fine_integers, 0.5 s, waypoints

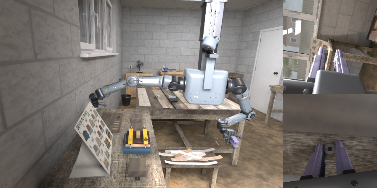R 90 -910 12, 0 0 -100, 91 41 0, 23. L 327 171 19, 100 -1 -1, -1 -1 -100, 20. Base. Camera 1419 -340 597, -96 -12 -24, -13 99 3
8988,-91017,1200,17025,26402,1,2296,32671,17093,1934,-12206,12178,-12128,2003,0,0,0

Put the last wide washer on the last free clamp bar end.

10856,-89285,3884,17103,26314,26,30,32660,17150,1937,-12204,12180,-12125,2003,-9,9,-2
